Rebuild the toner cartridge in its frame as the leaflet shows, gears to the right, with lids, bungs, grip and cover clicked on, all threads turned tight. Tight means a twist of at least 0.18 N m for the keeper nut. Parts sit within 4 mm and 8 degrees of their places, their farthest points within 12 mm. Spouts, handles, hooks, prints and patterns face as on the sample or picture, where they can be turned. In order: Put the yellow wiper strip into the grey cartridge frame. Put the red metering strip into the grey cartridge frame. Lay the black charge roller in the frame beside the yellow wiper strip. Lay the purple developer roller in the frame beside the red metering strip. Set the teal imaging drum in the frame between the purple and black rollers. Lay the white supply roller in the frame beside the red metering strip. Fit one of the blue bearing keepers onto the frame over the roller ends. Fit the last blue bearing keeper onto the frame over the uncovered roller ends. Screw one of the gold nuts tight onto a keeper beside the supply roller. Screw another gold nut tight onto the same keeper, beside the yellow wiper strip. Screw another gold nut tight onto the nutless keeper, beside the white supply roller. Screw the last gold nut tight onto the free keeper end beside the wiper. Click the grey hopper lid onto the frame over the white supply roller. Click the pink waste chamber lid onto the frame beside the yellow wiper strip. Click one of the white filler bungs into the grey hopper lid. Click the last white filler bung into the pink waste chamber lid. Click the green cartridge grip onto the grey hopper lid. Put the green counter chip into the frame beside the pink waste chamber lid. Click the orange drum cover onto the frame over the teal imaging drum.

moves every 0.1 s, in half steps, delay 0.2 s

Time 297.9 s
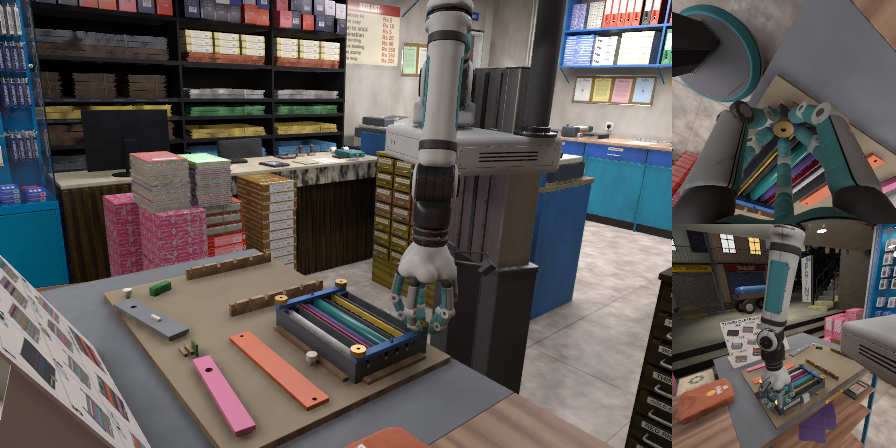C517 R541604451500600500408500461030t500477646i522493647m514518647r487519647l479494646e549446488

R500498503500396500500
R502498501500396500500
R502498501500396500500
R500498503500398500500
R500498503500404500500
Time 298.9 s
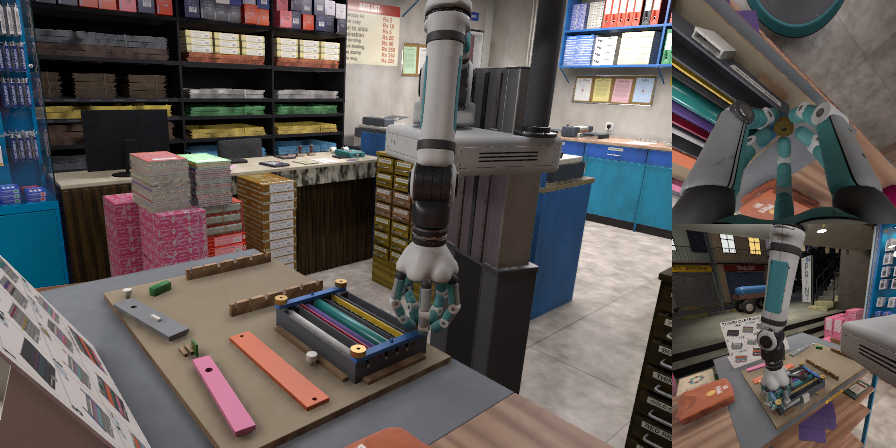C517 R541604451500600500543500410030t500477646i522493647m514518647r487519647l479494646e549446488

hold
R500500503
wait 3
R502498501500504500500t500502500i497501500m498497500r502497500l503500500
R502500501500510500500t500504500i495502500m497496500r503496500l504501500
R500500503500520500500m497496500r503495500
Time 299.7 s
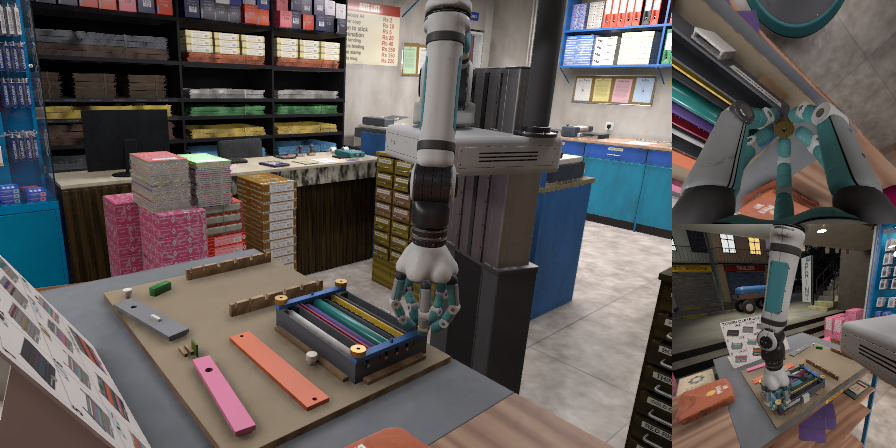C517 R541604451500600500543500410030t500477646i522493647m514518647r487519647l479494646e549446488

R500498503499532502500t500504501i495502500m496495500r503495500l504501501
R500498503499550502500t500499500i500500499r500499499l504501500
R502498501500566500500t500502499i496502498m497497498r502496498l503501499
R502500501500572500500t500507496i489505494m492492494r506490494l510502494
R500500503500572500500t500510495i486505492m490490491r509488492l514502491
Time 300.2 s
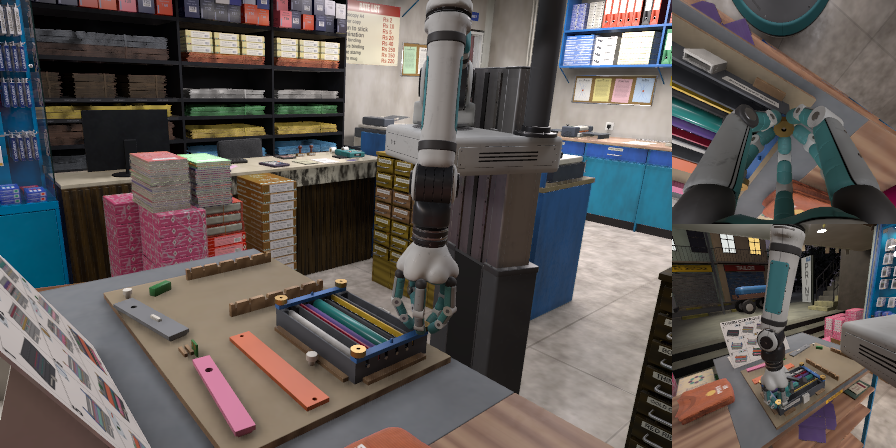C517 R541604451500600500519500402022t500481647i518493648m512514648r489516648l482495648e549446488

R500498503500572500500m489490492r508488493l515501492
R500498503500572500500t500510495i485506492m487490491r508487492l516500492
R500498503500572500500t500512494i484507491m485489490r507485491l518499491
R500498503500574500500t500512493i483508490m484489489r507484490l519498490
R502498501500574500500i484509490m482490489r506483490l519497490
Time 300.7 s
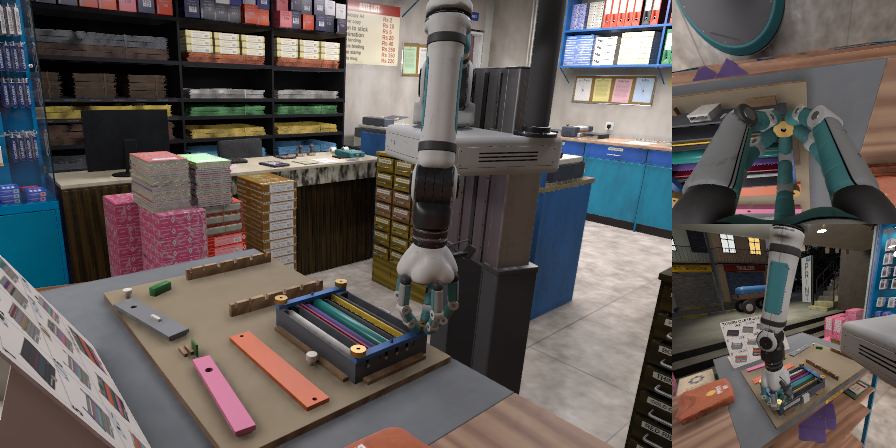C517 R541604451500600500454500411019t500481646i516493646m514511647r492515646l482498646e549446488

R500498503500574500500m481492489r504482490l519496490
R500496503498574499500i488513491m481493490r503481490l520494490
R502496504497570500500i488515491r501480490l520492490
R502496504499554502500i489517491m481494491r500479491l520491491
R503496503500536500500t500512494i489518491r498478491l520490491
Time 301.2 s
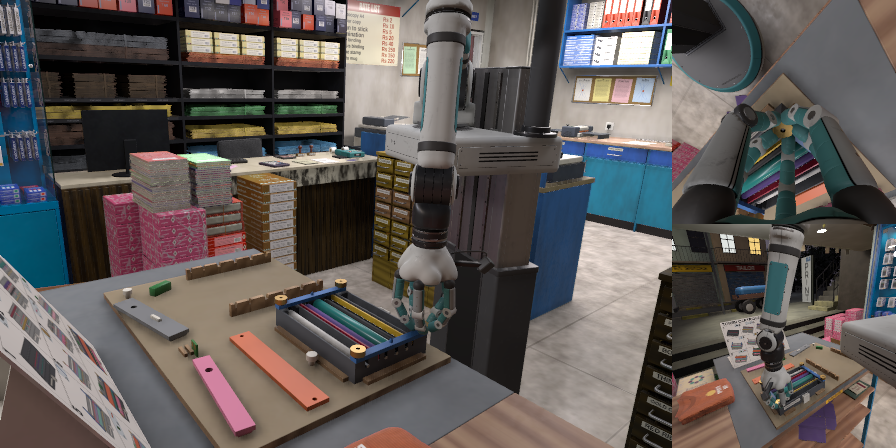C517 R541604451500600500409500459018t500482646i513489645m514509646r496516645l482500646e549447488

R502496501500528500500i490519491m480495491r498477490l520489490
R500496503500526500500
R500496503500526500500
R502496504500526500500
R500498503500494500500i490520490m480496491r497476489l521489490
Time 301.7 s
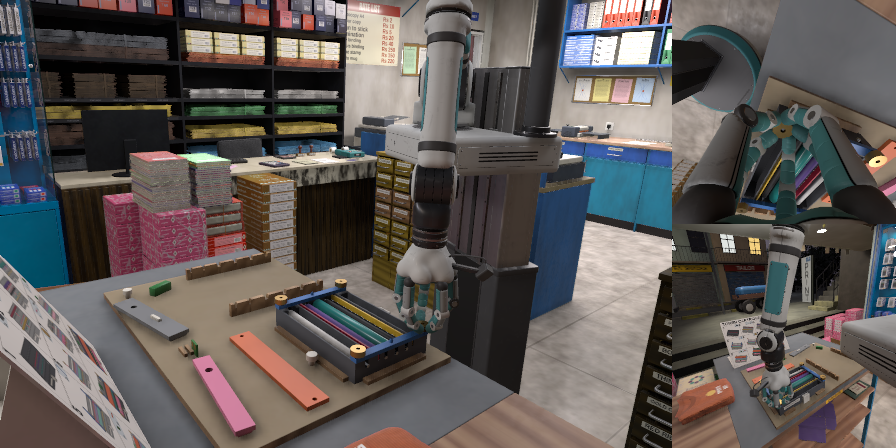C517 R541604451500600500400500492018t500482646i513489645m513510646r496517646l482500646e549446488

hold
hold
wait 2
Rt500509495i493514494m488495494r499483493l515495493
Rt500503499i498504499m496499499r500495499l505498499
Rt500499500i501500500m501500500r499500500l500499500
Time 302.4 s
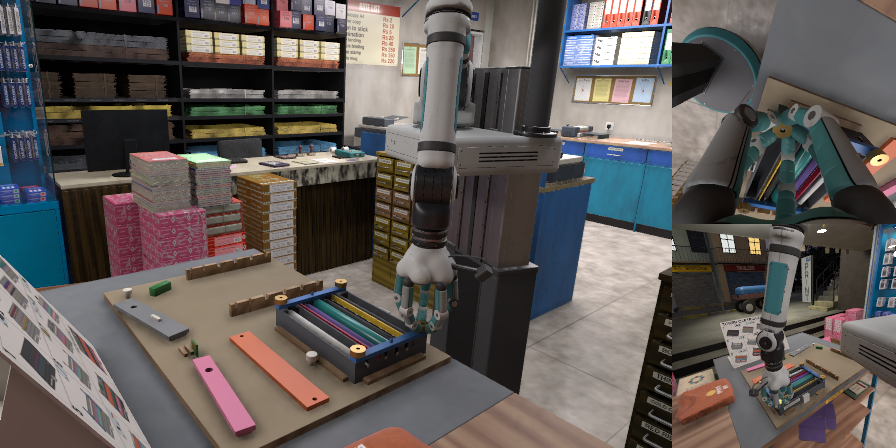C517 R541604451500600500400500492018t500482646i513490645m511511646r495516646l482498646e549447488

Rm500501500r499500500l499499500
Rt500499500r498500500
Ri501501500m499501500r498500500l499499500
Rt500497500i504500500m501503500r496502500l497498500
Rt500495499i505500499m502505499r496503499l496497499
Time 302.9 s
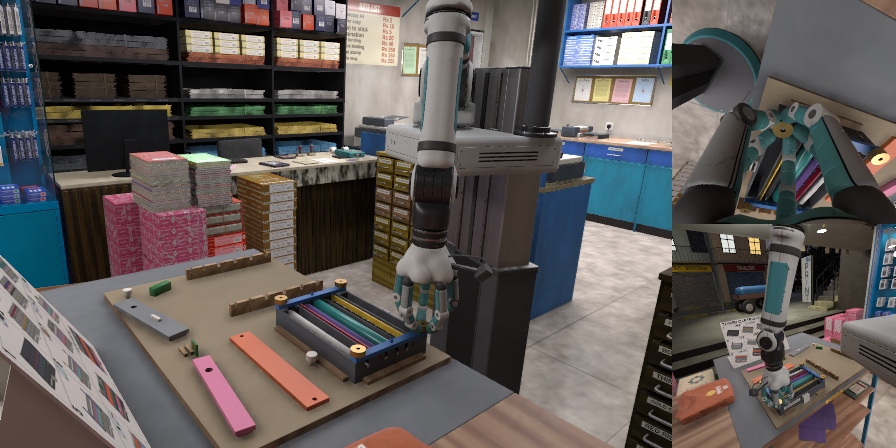C517 R541604451500600500400500493022t500480646i514488646m513512646r496518646l480498646e549446488

Rt500496499m502504499r496503499
Rt500499500i504501500m502504500r496502500l499499500
R502494501t500500501i504502501m501503501r495500501l500498501
R502484501t500500501i504503501m500503501
R500474503r497499501l500498501
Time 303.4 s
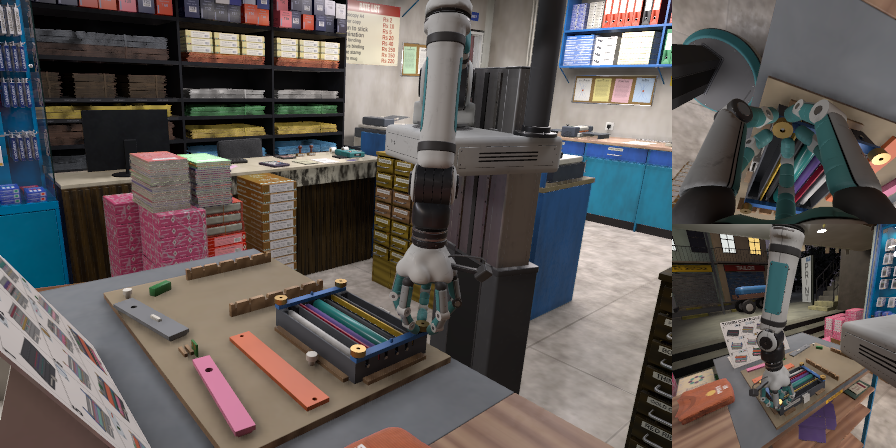C517 R541604451500600500400500493030t500476646i519488645m515517646r491521645l476495645e549446488

R502470504i502502501
R502474501r498500500l500499500
R502486501r499500500
R500494503
hold
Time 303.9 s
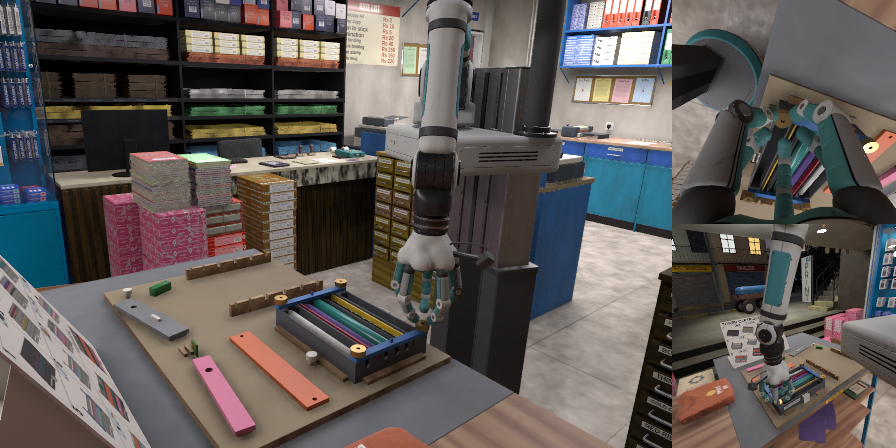C517 R541598451500600500400500493033t500476647i523492646m515519646r486520646l476493647e550442491

hold
Rt500499500i501500501m500501500l499499501
Rt500489504i515496505m506510504r493509504l487495504
Rt500468506i546486505m519527506r480526506l454485505
Rt500451503i565479496m531543503r469542503l434479496
Rt500446496i573476478m532543496r468543496l426476478
Rt500464494m522530494r478530494
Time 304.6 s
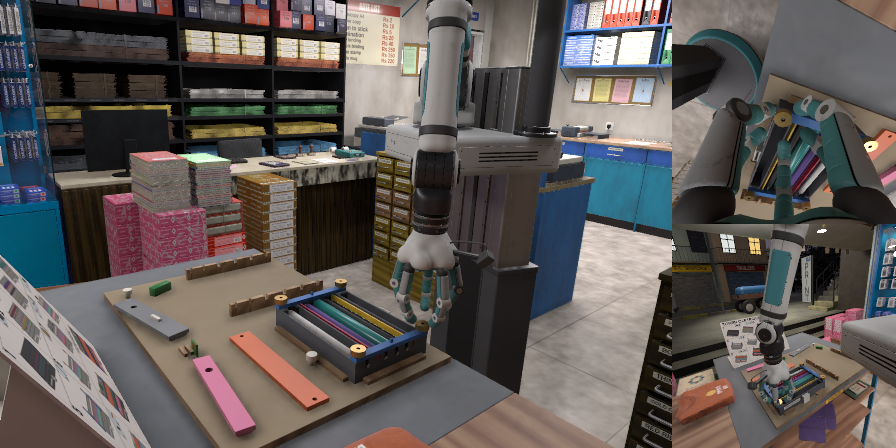C517 R541598451500600500400500493056t500463651i539487652m521529650r479529650l462488651e550442491

hold
Ri510497492l489496492
Rl496499497
hold
R499494502t500507500m499499500r501499500
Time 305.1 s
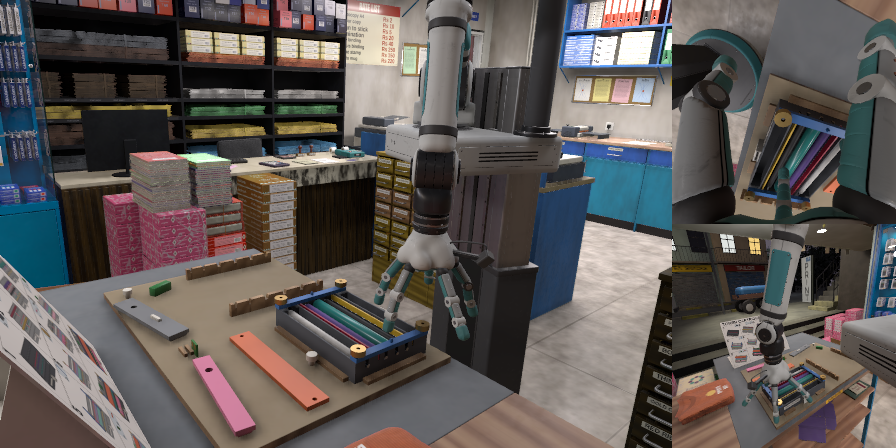C517 R541598451500600500400500493158t500410647i611464631m552572647r448572647l389464630e550442491

R495476503t500510500m497496500r503496500
R478462507500498500500t500512500m495493500r505494500
R442470516500492500500t500509499m494492499r506492499
R407488523500488500500t500507499m494492499r506492499
R387498524500486500500t500505499m494492499r506492499
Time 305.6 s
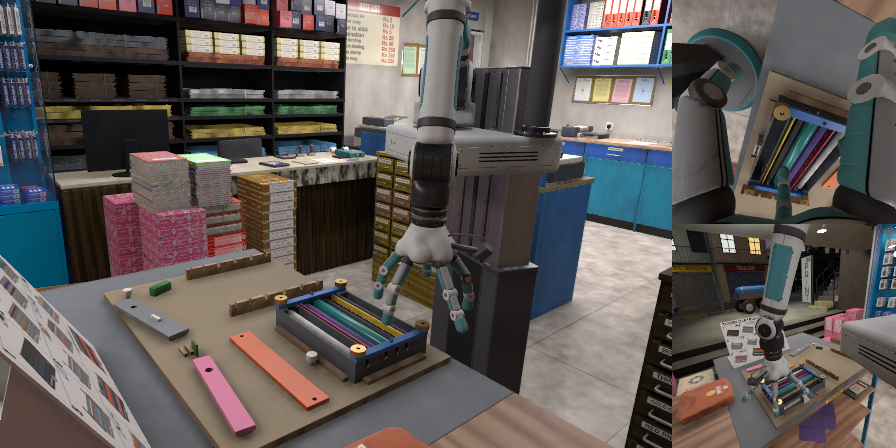C517 R539594452500600500400500493150t500420647i611464631m549568647r450568647l387464629e549439494

R380500526500484500500t500504500m494492500r506492500
R381498527499482502500t500505500m494492500r506491500
R381498527499480502500t500506500m493491500r507491500
R384498527500480503500t500507500m493491500r507491500
R384498527502480501500t500508500m493490500r507491500
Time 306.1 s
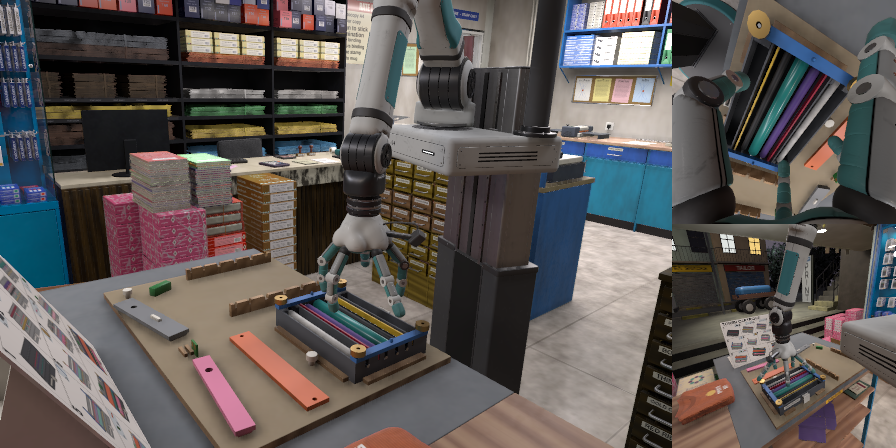C517 R510593457500600500402500479122t500429646i611464631m540555647r460555646l387464629e533440500

R384498527502478501500t500508500m493490500r507490500
R381498527499478502500t500508500m493490500r507490500
R381498527499478502500t500507500m493490500r507490500
R384498527502478501500t500508500m493490500r507490500
R384498527502478501500t500509500m494492500r506492500
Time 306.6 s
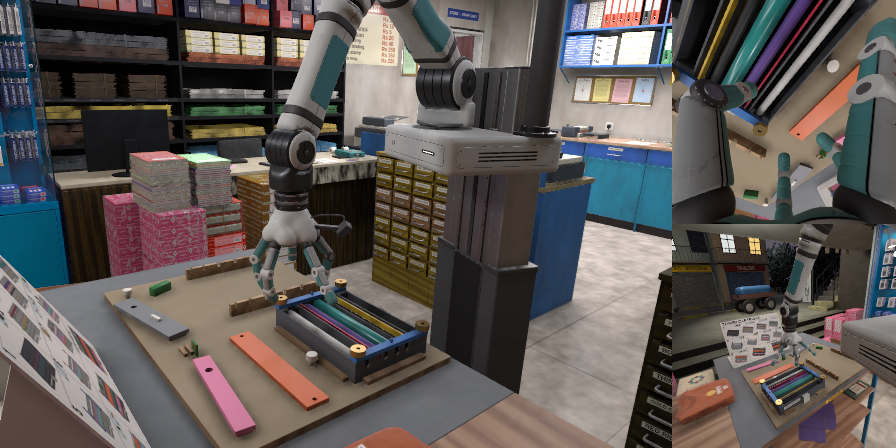C517 R478593464500600500408500460091t500441646i611464631m530541647r470541646l387464629e517445506

R384498527499478502500t500511500m497496500r503496500
R384498527499478502500t500511500m498497500r502497500
R384498527500480503500m500499500r500499500
R383498526500480503500t500502499i501500499m497496499r503496499l501500501
R384502527500480500500t500500501m500499500r501499500l500499500
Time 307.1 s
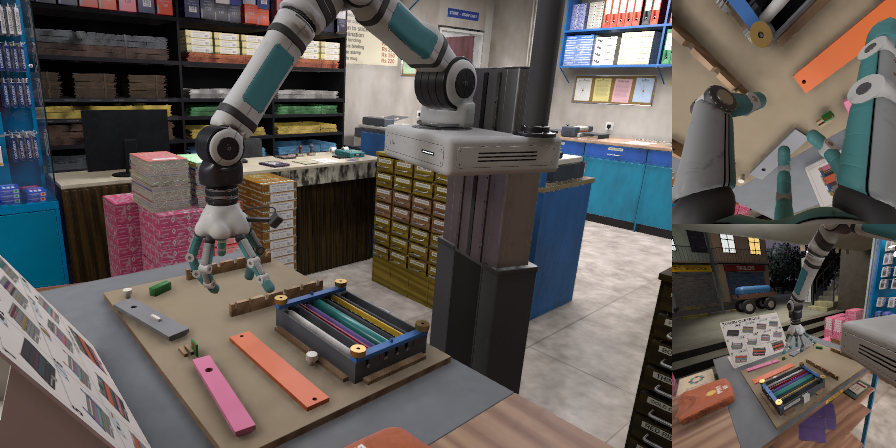C517 R446593470501600500419500442065t500456646i611464631m523531647r477531646l387464629e502456512

R387516527500482500500t500503500i502499498
R397536525499484502500
R423564518500486503500t500502500i502499498m499499500r501499500
R453580512500488503500t500506498i499500501m496495498r504495498l502501502
R479568506t500501500i500500499m499500500r499500500l500501500
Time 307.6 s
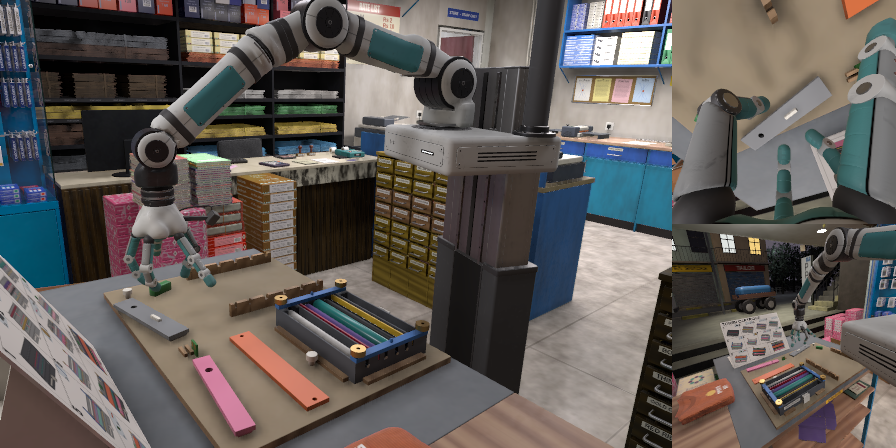C517 R415597477501600500430501428059t500461646i612464630m522529646r479530646l387463629e489477517

R493544502499496502500m501502501r498502501
R502522501l499500499
R503510503i504499496
R502502501i504499496m501501500r500501500
hold
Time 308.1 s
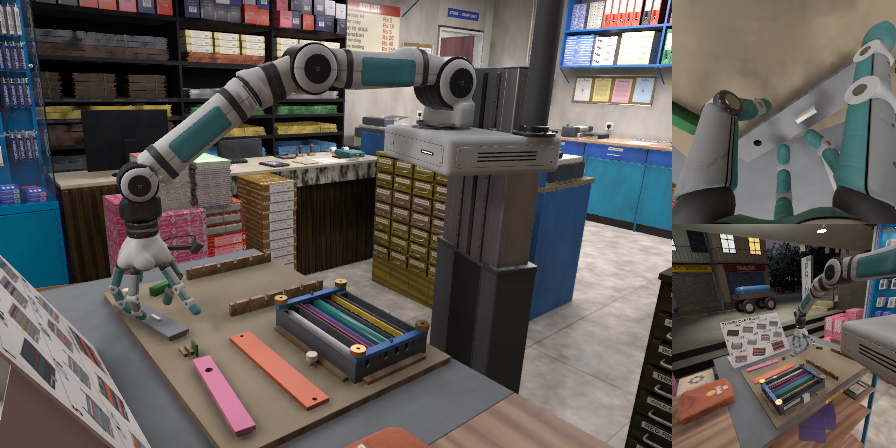C517 R408612478501600500435501424058t500463646i609464633m521529647r478530647l388464630e485495517

hold
hold
hold
R501504493499498502500
R499512486500496503500
R499514489
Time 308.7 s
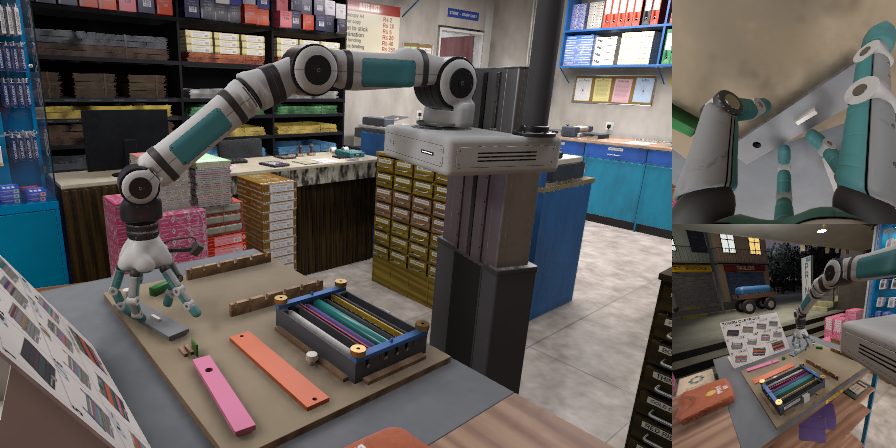C517 R408613478500600500435500424059t500462646i609465632m522530647r478530647l387464629e485496517

R500512497
R502506501
hold
hold
hold
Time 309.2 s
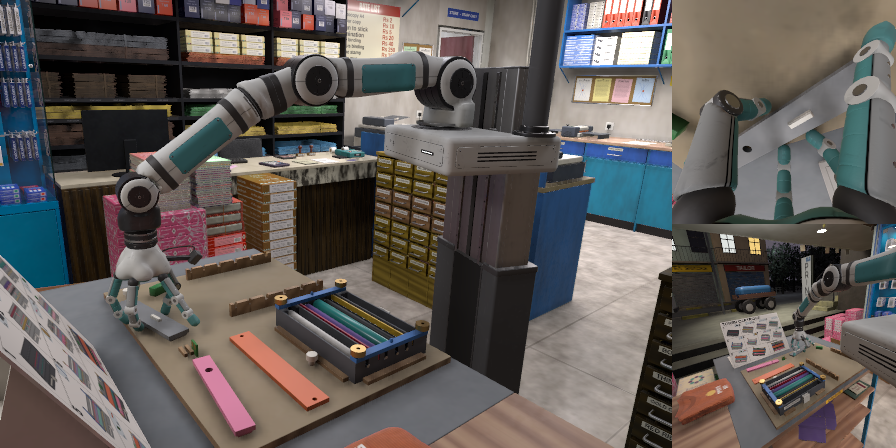C517 R407616476499600500436500423059t500462646i609465632m522530647r478530647l387464629e486501516

hold
Rt500501501m498498500r501498500
Rt500504501m497496500r503496500
Rm497496500r503496500
Rt500506500m497495500r503496500
Rt500506500m497495500r503496500
Rt500506500m497495500r503496500
Rt500502499i503499497m499499499r501499499
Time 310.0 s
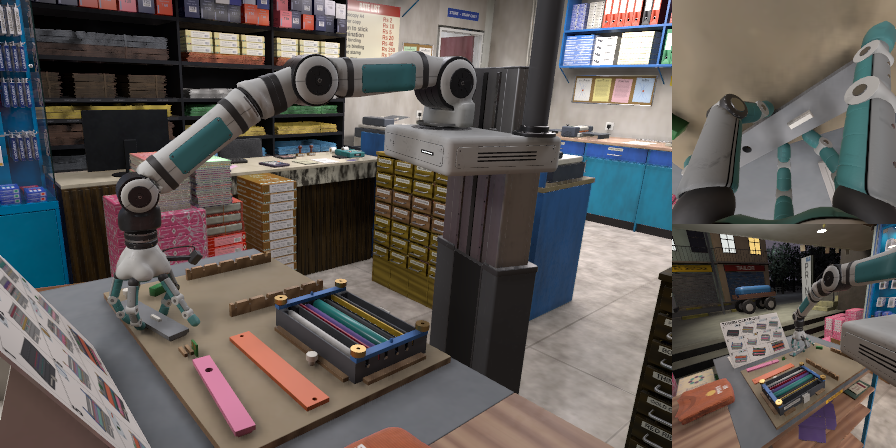C517 R407616476499600500436500423048t500468647i609465632m519526647r481526647l387464629e486501516

R502498504t500508496i502499498m496494497r504494497l502501502
Rt500515493i499500501m492489494r507490495l506502505
Rt500519491i496501503m490486493r509487493
Ri494502504l506502505
R502494501i494502505m492486493r508487494l506502505
R502488501i494502504r507487494l506502505
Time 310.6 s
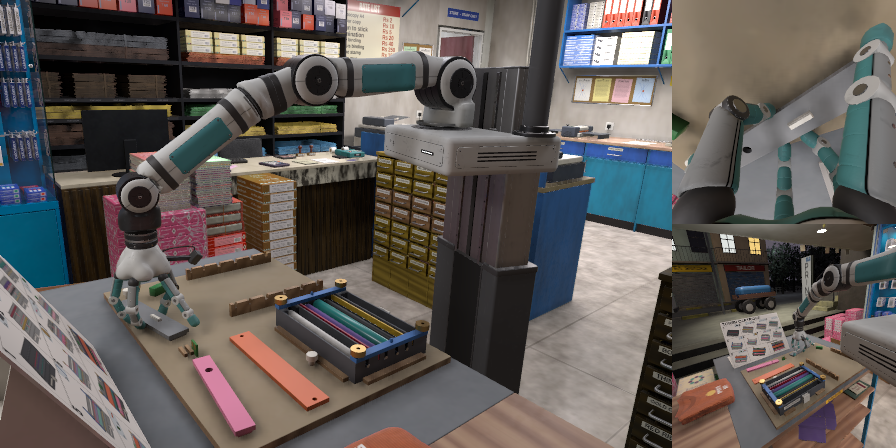C517 R407616476499600500436500423044t500470647i608465634m517525646r483525646l392465633e486501516

R503470503i494502504l506502504
R507450501l506502504
R521424497500504500500i494502503l507502504
R541412493500506500500i494502503m493486493l507502504
R567420487500506500500
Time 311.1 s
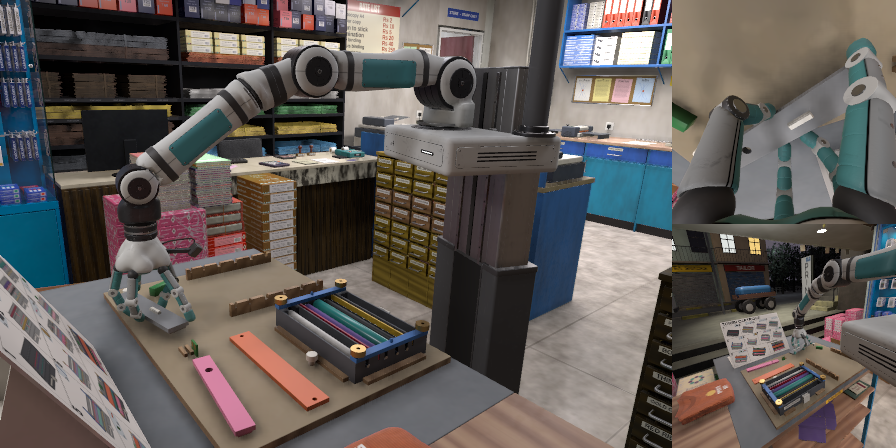C517 R408611475499600500436500423043t500470646i598468640m516524646r483524646l400468639e486494516

R592444482498506499500i494502503l507502504
R607468476500508497500
R613486473501508498500
R616498473501508498500i495503503m494485493r506486494
R614500474498508499500
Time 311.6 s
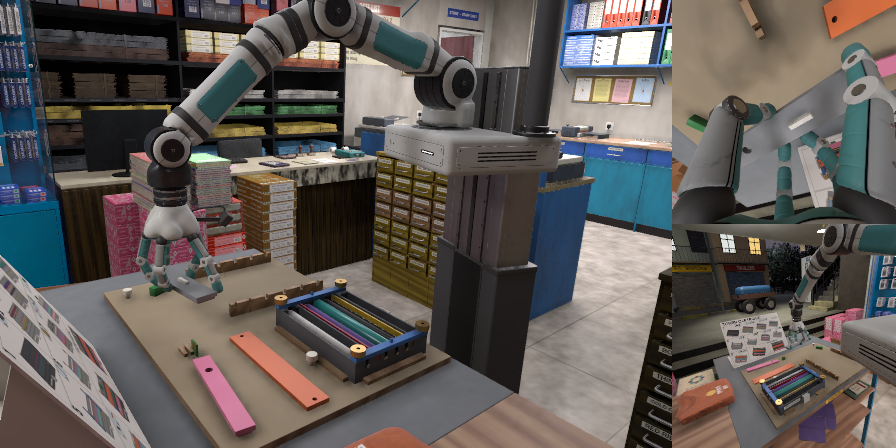C517 R427594471499600500432499427043t500470646i594468642m516524646r483524646l406468642e495467513

R614498474498508499500
R614498474500508500500
R614498474500508500500
R613498473500508497500
R613498473500508497500
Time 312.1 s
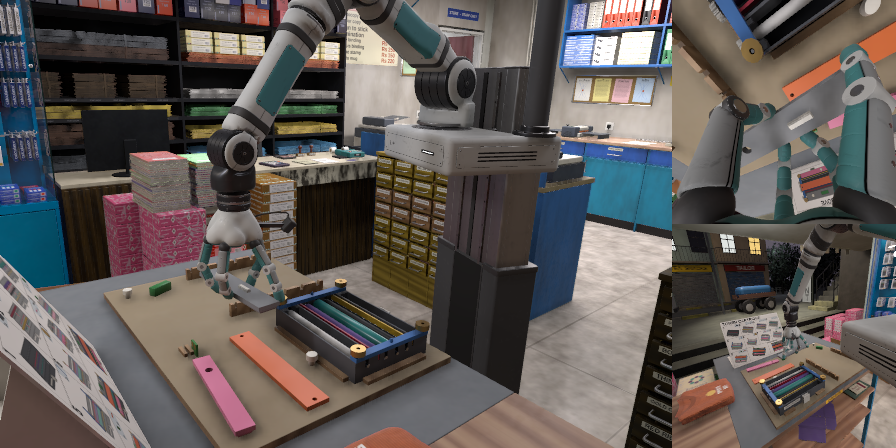C517 R458594463499600500426499432043t500470646i593469643m516524646r483524646l406468643e508453507

R613500473498506499500
R605508477500506500500
R591520480
R554528489498502499500m495484493r506486494
R521532497498502499500
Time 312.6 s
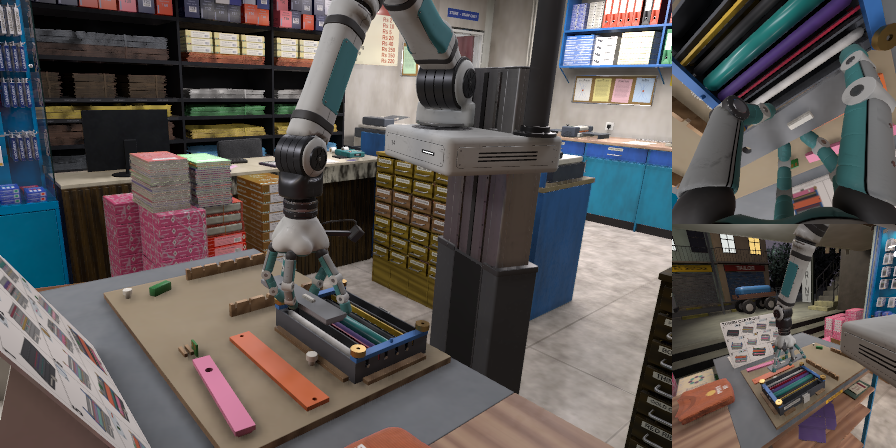C517 R488595456499600500422499438043t500470646i593469643m516524646r483524646l406468643e522447500

R503522503
R502510501
hold
hold
hold
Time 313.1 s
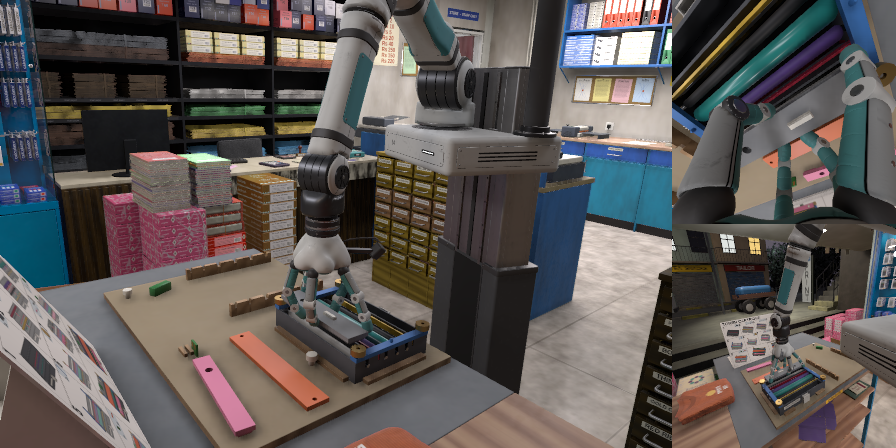C517 R495601454499600500421499439043t500470646i593469643m517524646r483524646l406468643e524450496

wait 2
R500500503
R500504503501500498500
R499508502
R499510502m496484493r505486494
R502508501
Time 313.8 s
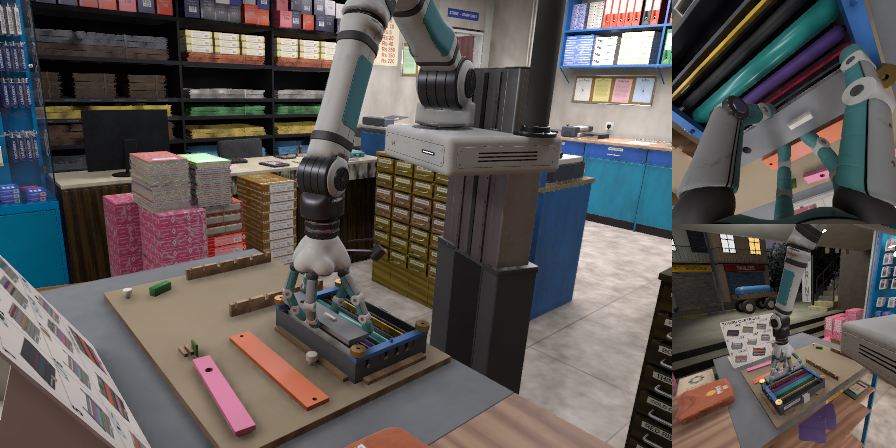C517 R495602454500600501421500439043t500470646i593469643m517524646r483524646l406468643e523451496

R502508501
R502510501
R500510503
R502508504
R502508504
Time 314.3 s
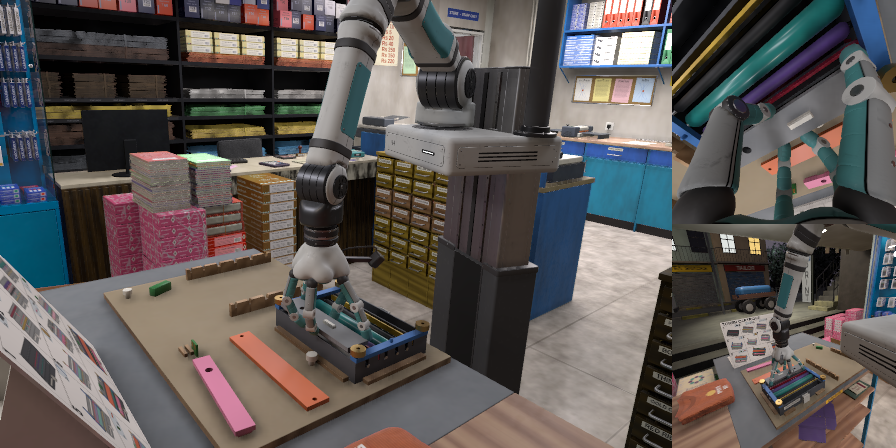C517 R494606453500600501421500439043t500470646i593469643m517524646r483524646l406468643e522453494

R502506501
R502504501
hold
hold
R502498501m496483493r505485494
hold
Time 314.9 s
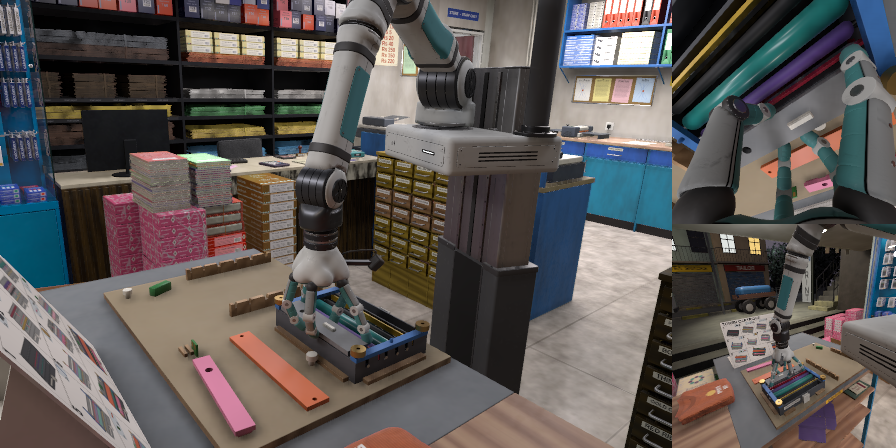C517 R494607454501600501421501439043t500470646i593469643m517524646r483524646l406468643e522455494

hold
hold
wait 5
R500498503500500500500t500509496i498501501m498491497r502492497l502501501
Rt500500499i500500501m500499500r500499500l500500501
Rt500499500i500501500m500501500r500501500l500501500
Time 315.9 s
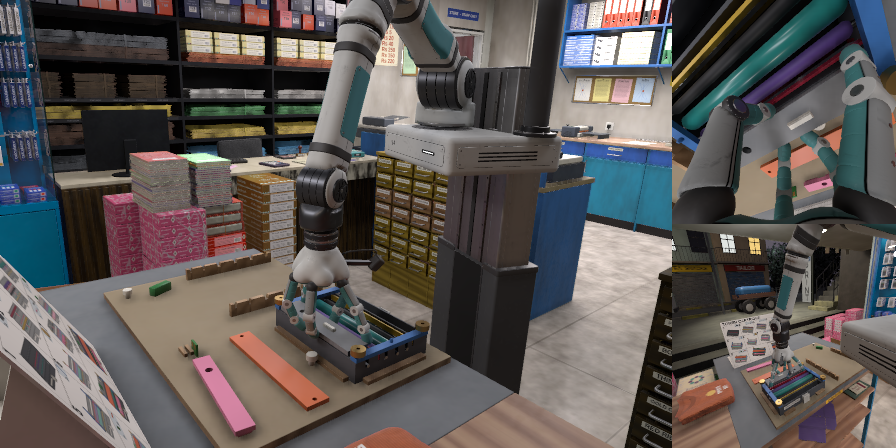C517 R495607453500600501421501439043t500470646i593469643m517524646r483524646l406468643e522454494

Ri499501500m501501500r499501500l500501500
Rt500500499i499501500l500500499
Rt500499500m501500500r499500500
R502498501t500496500m503503500r497503500l501500500
Rt500495500m503503499l501501501
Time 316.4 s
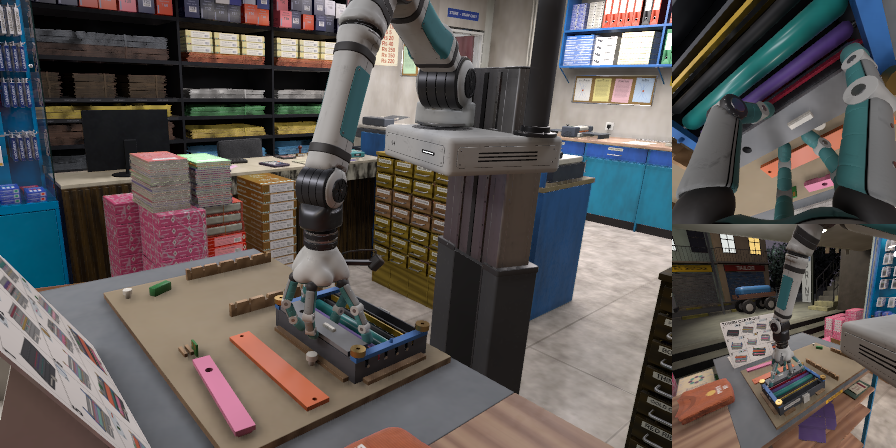C517 R494607454500600501421501439048t500468646i594468642m518526647r482526646l406468642e522454494

Ri499501501
Rt500499500m501501500
R500490503t500501500
R502478504
R499474510
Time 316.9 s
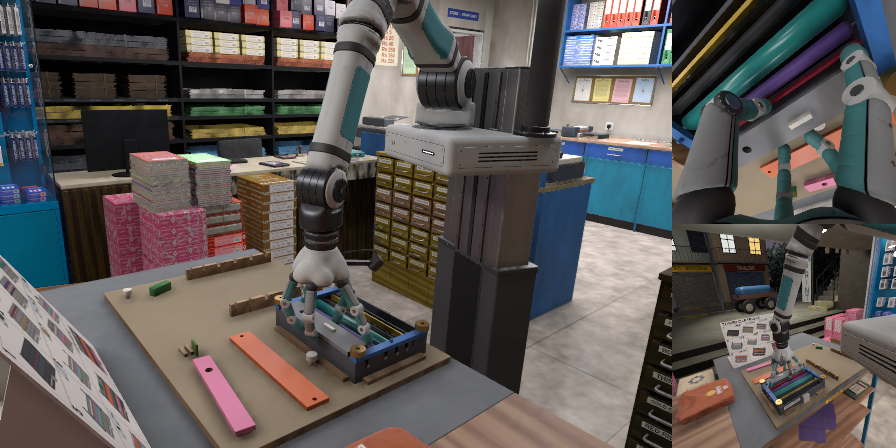C517 R495607453500600501421501439056t500463646i594468643m521529646r479529647l406468643e522454494

R495480522499500502500i508498495l492498495
R492488522i513496492l488497492
Ri513496491l487497491
Ri512497491m501500500l488497491
Ri505499496l492498493
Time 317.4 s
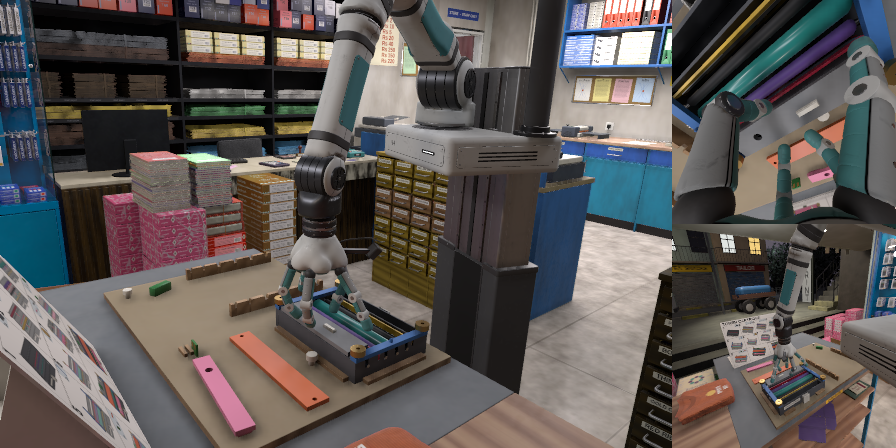C517 R493602457500600500421500439056t500464646i603466638m521529647r479529647l398466638e522450497

Rt500499500r499500500l495499495
R502498504t500503500i504499496m498497500r502497500l497499497
Rt500506500m495494500r504494500
Rt500509500i503499497m494492500r506492500
Rt500511500m493491500r507491500
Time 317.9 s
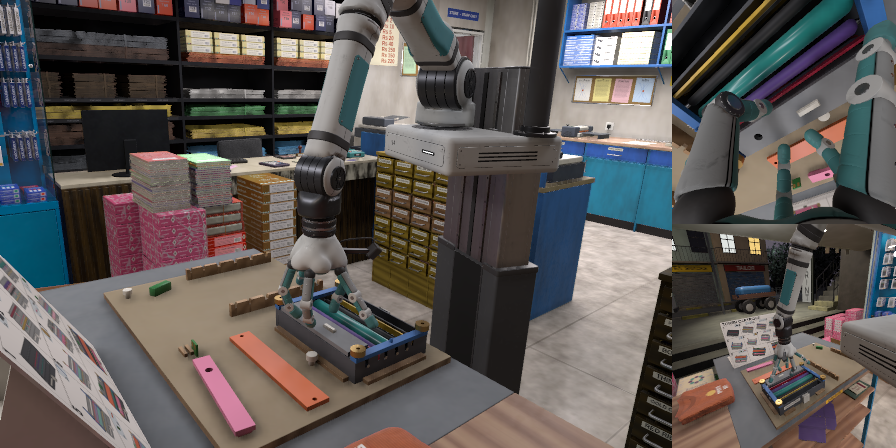C517 R493602457500600500421500439053t500465646i610464632m521528647r480528647l388464629e522450497

Rt500511500m493490500r507490500
Rt500511501m493491500r506491500
Rt500507497i501500499m495493497r505494497l502501502
Rt500501500i502499498m499499499r501499499l500500501
Rt500501500m499499500r501499500
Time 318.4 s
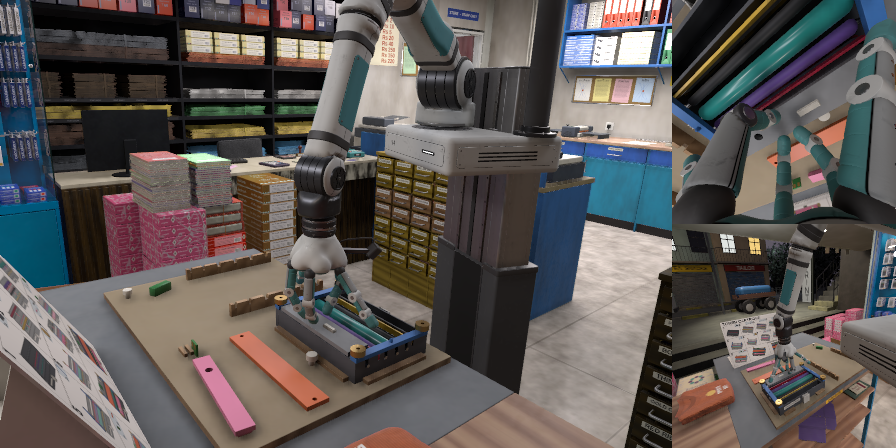C517 R493602457500600500421500439022t500481647i611464631m511515647r489515647l387463629e522450497

Rt500508497i502499498m496494497r504494497l501500501
Rt500520488i499501501m489485490r511485490l504501503
Rt500500501i502500498m500500501r500500501l499500499
R500500503t500502500i501500499m498498499r502498499l499500499
R500504503t500490506i503499497m503507504r497506504l495499496
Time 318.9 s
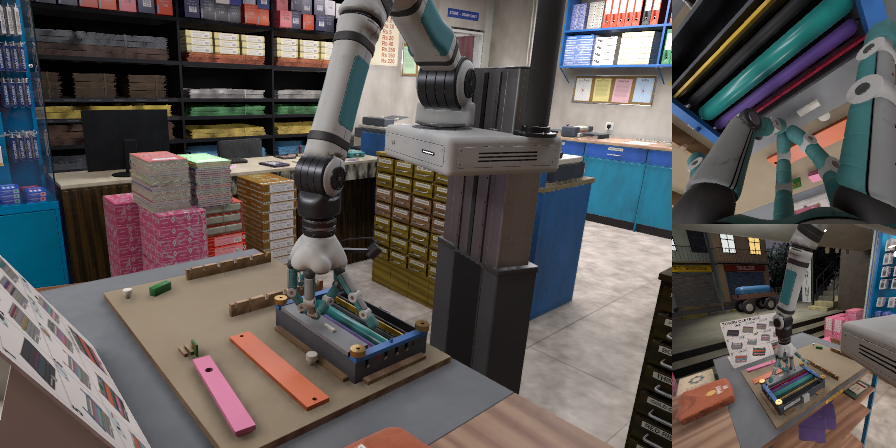C517 R493602457500600500421500439000t500494640i610464632m506506642r494506642l391464633e522450497

R503508503i504499496
R503512503
R503514505
R502516507i504498496
R503524508r499501501
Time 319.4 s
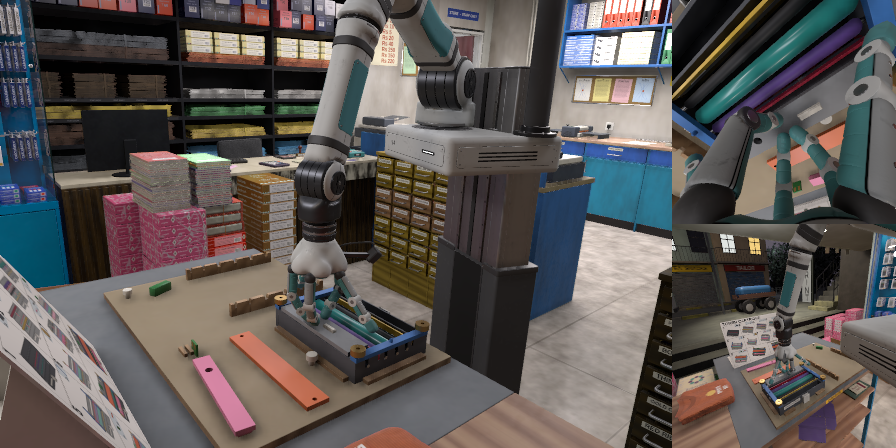C517 R493604457500600500421500439014t500485646i610465632m509512646r491512646l388464630e522452496

R503530508500500500500m501501501r499502501
R503532508i501500499r500501501
R505532510t500504499i499500501m498497499r502497499l502500502
R503526508t500509496i496501503m495493496r505493496l505501504
R503516505t500515491i494502505m491488492r509488492l506502505
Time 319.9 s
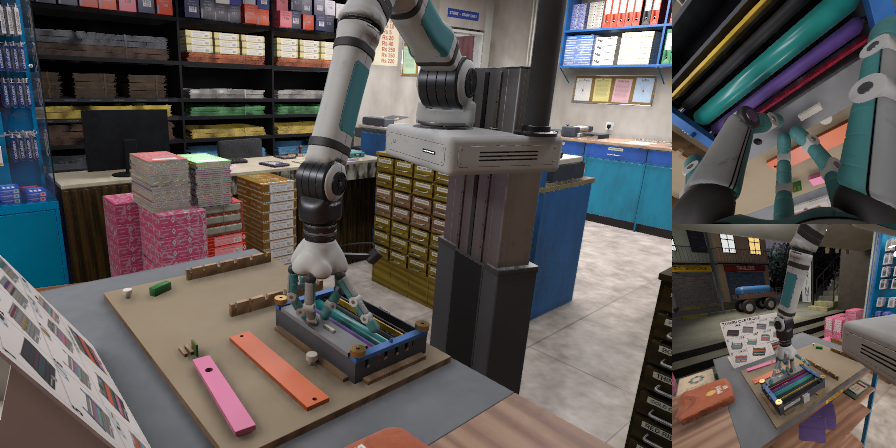C517 R493605457499600499421499439014t500485645i612464630m509512645r491512645l387464629e521452496

R499504502i494502505l506502505
R502490504t500491506i505499496m504507505r497507505l496499496
R502484504m504508505
Rm503507504r497507504
hold
